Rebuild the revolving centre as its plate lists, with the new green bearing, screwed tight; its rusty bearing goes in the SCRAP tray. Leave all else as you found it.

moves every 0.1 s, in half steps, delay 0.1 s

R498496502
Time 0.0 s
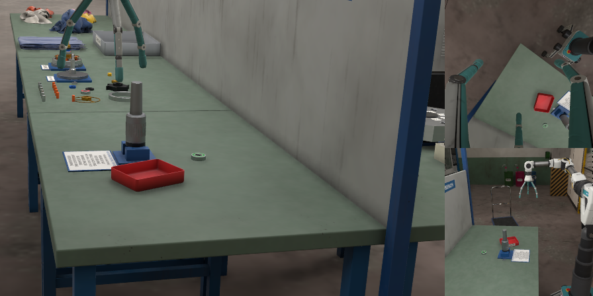C515 R449559613500600500464500593175t500404700i583548700m417548700e367484577

B504500500
B515500500
B530500500
B544500499
B554500499
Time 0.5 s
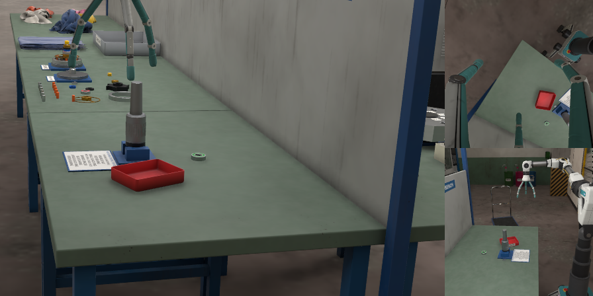C515 R454559615500600500464500593175t500404700i583548700m417548700e373484579

B559500499
R496498501 B559500500
B554500500
B546500500
B534500500
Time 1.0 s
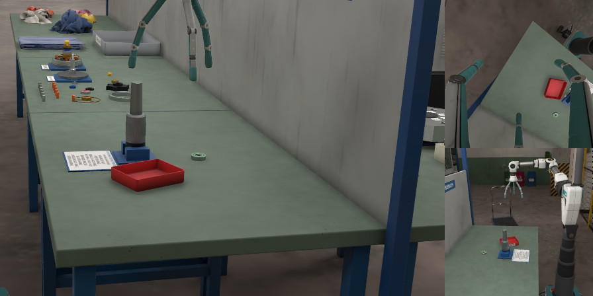C515 R483560626499600500464500593175t500404700i583548700m417548700e401484590

B520500500
hold
hold
hold
hold
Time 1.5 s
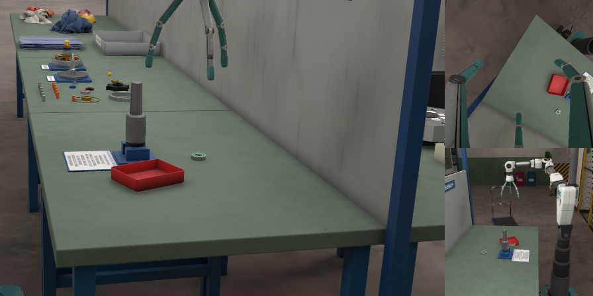C515 R491559629500600500464500593175t500404700i583548700m417548700e410484593

hold
hold
hold
hold
R496498501
